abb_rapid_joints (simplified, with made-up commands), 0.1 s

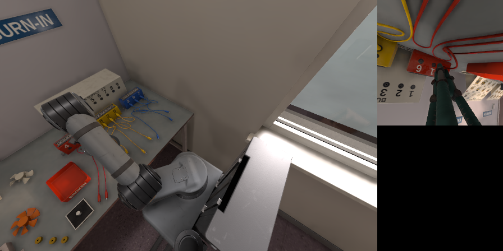R joints -54 60 48 135 138 71 -82, 652 176 54, 81 25 -53, -59 31 -75, 13. Torso joints 701. Base. Camera -19 111 724, 33 -47 -82, -82 -58 0
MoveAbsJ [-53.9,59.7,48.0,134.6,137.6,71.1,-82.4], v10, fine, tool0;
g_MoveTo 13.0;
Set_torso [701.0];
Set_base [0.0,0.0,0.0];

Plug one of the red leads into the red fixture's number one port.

MoveAbsJ [-55.4,60.0,50.5,130.2,140.4,69.5,-81.1], v200, fine, tool0;
g_MoveTo 0.0;
Set_torso [705.1];
